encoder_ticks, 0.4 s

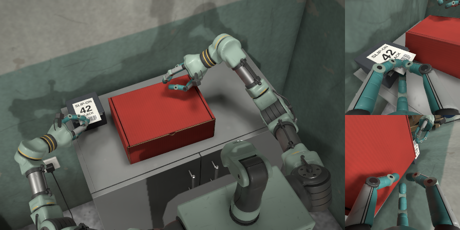R joints 63 21 -28 82 112 -103 41, 633 -63 179, 26 77 -59, 75 22 62, 18, tips 0 -17 146, 15 9 147, -15 8 146. L joints 48 39 -25 66 -93 78 -148, 664 252 82, 46 -83 -31, -68 -56 48, 3, tips 0 7 147, 9 -5 147, -9 -6 147. Torso joints 264. Base. Camera -324 308 1302, 57 -23 -79, -40 -92 -2
2767,2292,1732,2978,3325,876,2517,18,0,-17,146,15,9,147,-15,8,146,2591,2493,1764,2795,989,2930,367,3,0,7,147,9,-5,147,-9,-6,147,264,0,0,2048

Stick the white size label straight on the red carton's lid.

2767,2292,1732,2977,3325,876,2517,18,0,-17,146,14,8,147,-15,8,147,2591,2492,1764,2795,989,2930,367,6,0,-11,135,-14,8,129,14,8,129,264,0,0,2048
